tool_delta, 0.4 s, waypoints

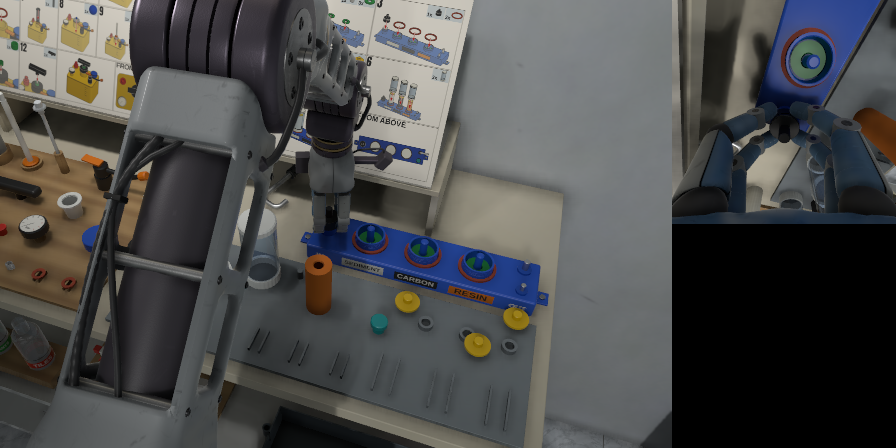R 2 683 677, -2 100 1, 7 1 -100, 13, tips 19 -15 146, 18 15 145, -18 15 146, -18 -14 146. Camera 748, 1 72 70, 100 -2 0

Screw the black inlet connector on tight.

R501499499500500478514t500493501i500507502m500508501r500492501
